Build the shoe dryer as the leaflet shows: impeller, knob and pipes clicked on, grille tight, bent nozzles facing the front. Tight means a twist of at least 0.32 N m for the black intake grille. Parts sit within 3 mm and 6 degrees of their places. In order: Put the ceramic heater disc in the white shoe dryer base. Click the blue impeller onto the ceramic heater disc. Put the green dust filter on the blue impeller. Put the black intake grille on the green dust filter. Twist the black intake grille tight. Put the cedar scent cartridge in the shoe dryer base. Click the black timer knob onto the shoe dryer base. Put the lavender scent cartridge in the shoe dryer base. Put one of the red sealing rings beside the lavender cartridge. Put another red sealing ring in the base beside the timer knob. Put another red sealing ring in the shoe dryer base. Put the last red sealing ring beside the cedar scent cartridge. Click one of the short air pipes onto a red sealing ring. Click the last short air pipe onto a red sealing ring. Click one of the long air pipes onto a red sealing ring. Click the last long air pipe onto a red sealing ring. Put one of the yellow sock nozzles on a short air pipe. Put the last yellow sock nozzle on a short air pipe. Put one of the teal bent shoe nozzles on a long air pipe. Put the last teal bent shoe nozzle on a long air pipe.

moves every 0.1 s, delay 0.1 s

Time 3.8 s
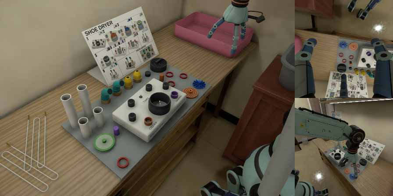C545 R585616453500600500412500453142t500418647i571541647m429541647e616536374

hold
R500497500
R500490500e500491500
R500481501e500481500
R499475502e500475500
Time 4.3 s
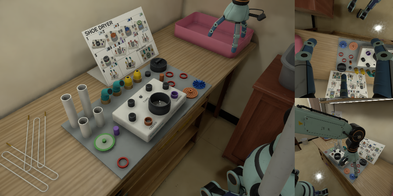C545 R585612453500600500412500453142t500418647i571541647m429541647e616534374

R499473501500500500500e500476499
R500476500e500477499
R500479500e500477500
R500482500e500477501
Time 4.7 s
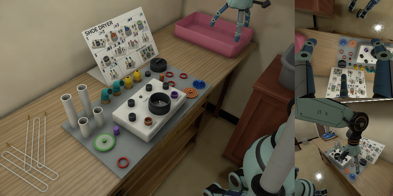C545 R584601454500600500412500453142t500418647i571541647m429541647e616524374

R500487500e500477501
R501495499e499481502
hold
hold
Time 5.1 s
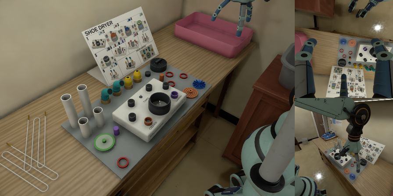C545 R585597454500600500412500453142t500418647i571541647m429541647e616514374

R501500498
hold
R499499501500500500500
B501502504
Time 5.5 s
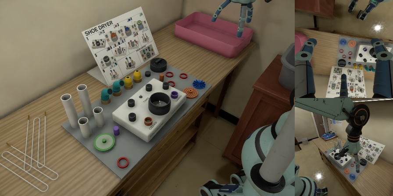C545 R585597453500600500412500453142t500418647i571541647m429541647e616514374

B504507512
B507514522
B510521532
B513527541
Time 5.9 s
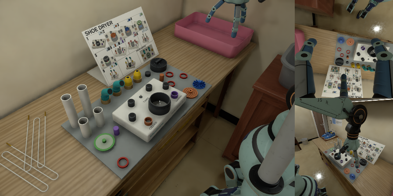C545 R576597451500600500414500449142t500418647i571541647m429541647e612514374

B515530547
B515533551
B516535555
R500499499 B516535555
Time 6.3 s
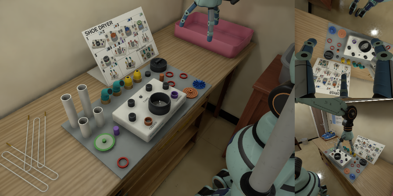C545 R548597443500600500423500437142t500418647i571541647m429541647e596514372

B515533552
B514530547
B512526541
B510521533
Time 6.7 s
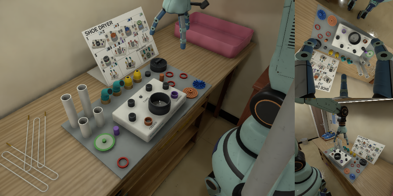C545 R521597429500600500433500426142t500418647i571541647m429541647e579514366

B507515524
B504508513
hold
hold
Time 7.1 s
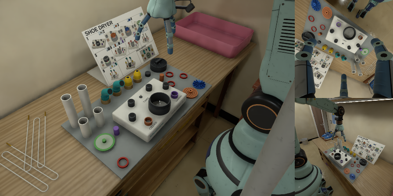C545 R510597422500600500438500422142t500418647i571541647m429541647e571514362

hold
hold
hold
R504506502500501500500t500511500i491495500m509495500
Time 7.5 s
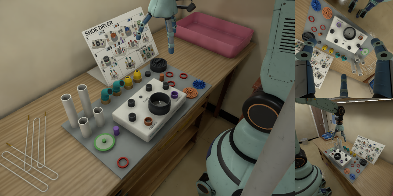C545 R511597423500600500438500422142t500418647i571541647m429541647e571514362

R509513505500503500500t500512500i490494500m510494500
R516523510500505500500t500511500i490495500m510495500
R521531514500507500500t500507499i491495499m509495499
R525537516500509500500t500506500i491495500m509495500
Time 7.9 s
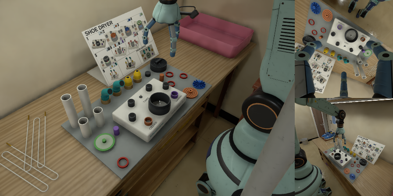C545 R516604426500600500433500425123t500430647i560535647m440535647e571514363

R527540516500510500500t500505500i491494500m509494500
R527540516501509500500t500506500i490494500m510494500
R528541516501509499500t500507500i490494500m510494500
R527541516501509499500t500508500i490494500m510494500
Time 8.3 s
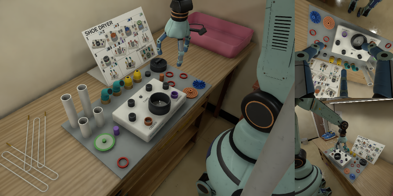C545 R528622433500600499424499435101t500438647i549528647m451528647e569515368

R526542516501509500500t500508500i490494500m510494500
R526542516501509500500t500508500i490494500m510494500
R525542516500508500500t500508500i490494500m510494500
R524543515500508500500t500508500i489494500m511494500
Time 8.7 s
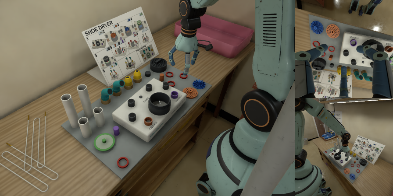C545 R540641440500600499416499447077t500447647i538521647m462521647e566519379

R524544514501508499500t500511500i489494500m511494500
R522545513501507499500t500512500i490495500m510495500
R520545512501507500500t500512500i495497500m505497500
R516544510501506500500t500512500i497498500m503498500
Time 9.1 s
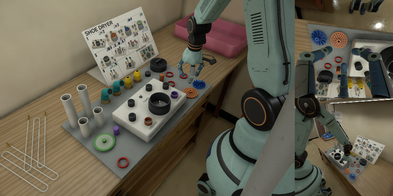C545 R550660446500600499410499456050t500460647i526515647m474515647e564526394

R512541508501504500500t500503499i495497498m505497498
R507529505501502500500t500511496i484491493m516491493
R504519502t500504499i496498499m504498499
R501510500t500513497i488493495m512493495
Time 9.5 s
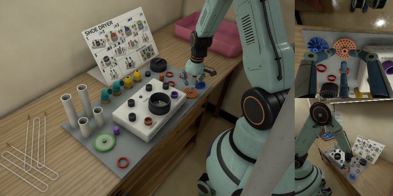C545 R554676449500600500408499461029t500471645i517510644m483510644e562535408

R500505500t500499502i509505503m491505503
Rt500499502
Ri510506504m490506504
hold
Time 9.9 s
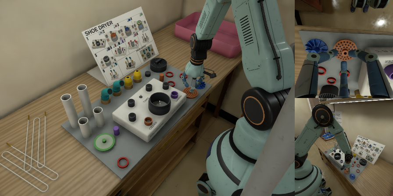C545 R554678449500600500408500461034t500473646i521512645m479512645e562537410

hold
R499505498t500505500i496498500m504498500
R498511496499501499500
R499511497t500505500i495497500m505497500
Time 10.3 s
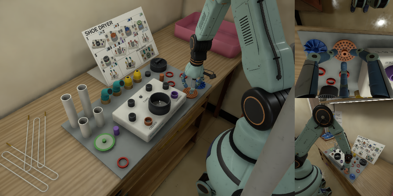C545 R554679448500600500408500462035t500475647i522513647m478513647e562538410

R500507499t500505500i496497500m504497500
R500503500t500505500i496497500m504497500
Rt500505500i496497500m505497500
Rt500505500i495498500m505498500
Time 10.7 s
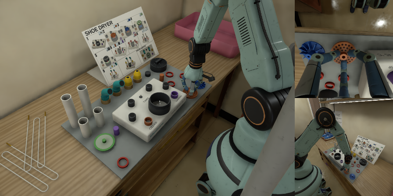C545 R554682448501600499407500462023t500481647i517510647m483510647e560540412

Rt500505500i495498500m505498500
Rt500501500i495498500m505497500
Rt500502499i499499499m502499499
R500499500t500506497i493495496m507495496
R500493500t500512494i487492492m513492491
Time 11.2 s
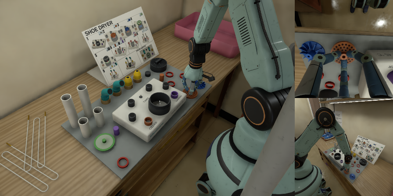C545 R554682448501600499407500462016t500483647i514508647m486508648e560540412

R500484499t500514493i483490490m517490489
R497470497m516490490
R492458493
R484456486i485491491m514490491
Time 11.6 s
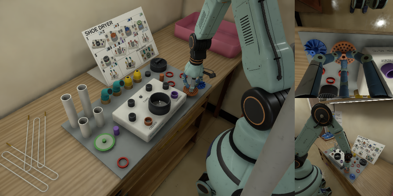C545 R553675447500600499407500462013t500485646i512507646m488508646e562535407

R476461478
R470470472
R465477469
R462482467
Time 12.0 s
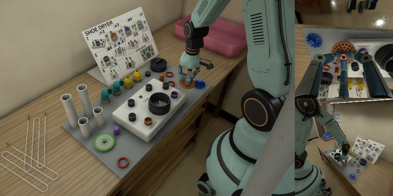C545 R544658438501600500407501462013t500485646i512508646m488507646e562524390

R461484466
R461487465
R461490465t500514493i486490491
R463497467
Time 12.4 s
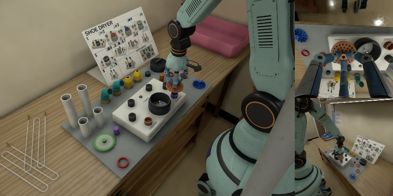C545 R527650424501600500407501462013t500485646i512508646m488507646e559520379

R467504472
R479509482
R490511491
R497508497
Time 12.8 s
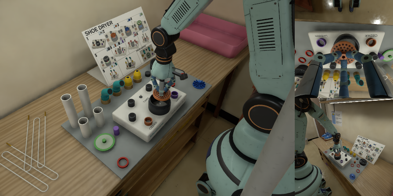C545 R514651412501600500407501462013t500485646i512507646m488507646e555521375

R499505499
hold
hold
hold
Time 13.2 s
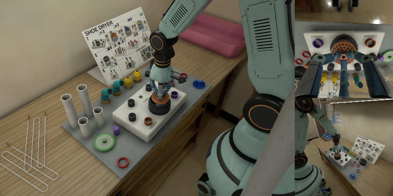C545 R513653411501600499407500462013t500485646i512507646m488507646e553522377

R499501501i487489491m514490492
R498504501500500499500
R498509500
R499515500
R500518500
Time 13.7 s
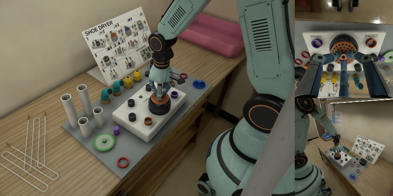C545 R513656411502600499407501462013t500485646i512507646m488507646e551523378

R500519500
R500514500
R500508500
hold
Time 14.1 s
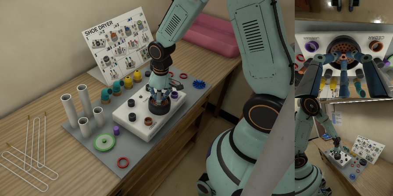C545 R513663411502600499407501462013t500485646i512507646m488507646e547526382

hold
R500500500
hold
Rt500511495i490492494m510492494
R500499500t500504498i496497498m504497498
R500498500t500499500i501501500m499501500
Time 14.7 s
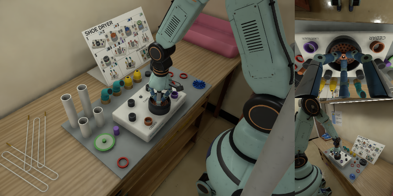C545 R513664411502600499407501462013t500484647i512507646m488507646e546527382

R500497500t500497500i503502500m497502500
R500496500t500495500i504502500m496503500
R500492500t500495500i505503500m495503500
R500490500t500497500i504502500m496502500
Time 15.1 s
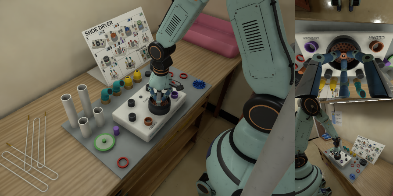C545 R513663411502600499407501462020t500481647i515509646m485509646e547526382

R500493500m498501500
hold
hold
hold
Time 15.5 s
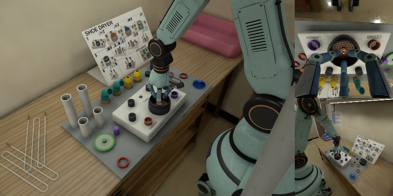C545 R513660411502600499407501462027t500478647i519511646m481511647e549525380

R502493502
R506487505
R516487515
R528490526
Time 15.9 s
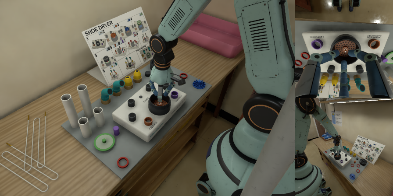C545 R515656413501600499408501462027t500478647i519511646m481511647e551523379

R534497534
R537504536
R539509537
R539511537501499500500
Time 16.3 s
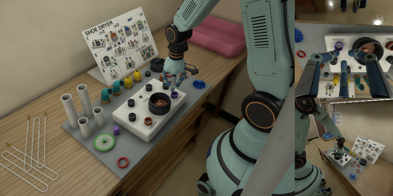C545 R530656428501600499407500462027t500478647i519511646m481511647e557523383

R538513537
R537514537
R538515537
R537516536501500500500
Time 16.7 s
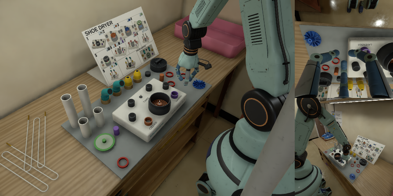C545 R546661444500600499408500461027t500478647i519511646m481511647e561527395

R537518535
R536519535
R532520531
R527521527
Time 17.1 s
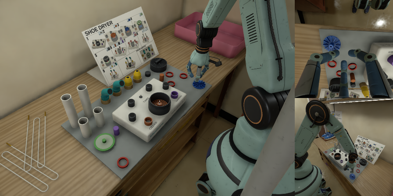C545 R562669459500600499408499461027t500478647i519511646m481511647e567534408

R518518518
R509513509
R503507503
R500503500500500500500
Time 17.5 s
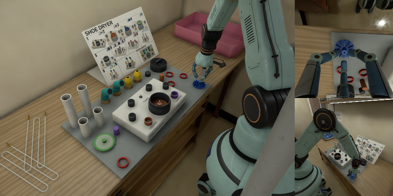C545 R569676466500600499408500461027t500478647i519511646m481511647e571541416

hold
hold
R499507499
R499513498
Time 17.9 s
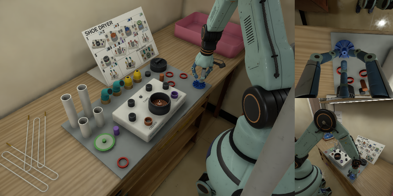C545 R569677465500600499408500461027t500478647i519511646m481511647e571541417

R499512498
R500508499
hold
R500501500
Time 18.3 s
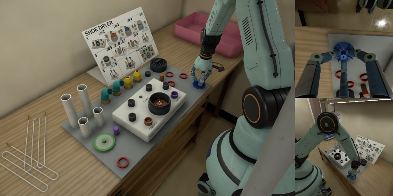C545 R568681465500600499408500461027t500478647i519511646m481511647e570544419

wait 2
Rt500506500i496498500m504497500
hold
Rm504497500
Rt500506500i496498500m505498500
